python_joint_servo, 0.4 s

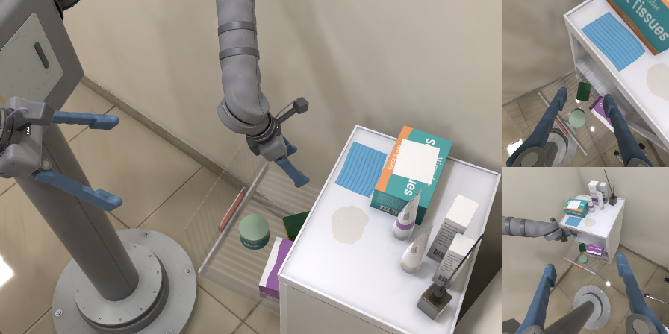R joints 83 61 -33 141 -119 113 22, 390 -179 1230, 54 41 -73, 42 -89 -19, 124. L joints 106 17 -127 96 -125 77 93, 607 127 896, 36 23 -90, 53 -85 0, 76. Camera 770 -556 1852, -22 55 -81, 95 30 -5
right.servo_j([1.445, 1.061, -0.579, 2.461, -2.078, 1.976, 0.384])
right.gripper.move(0.124)
left.servo_j([1.848, 0.299, -2.219, 1.672, -2.177, 1.347, 1.621])
left.gripper.move(0.076)

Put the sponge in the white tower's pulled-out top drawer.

finish()
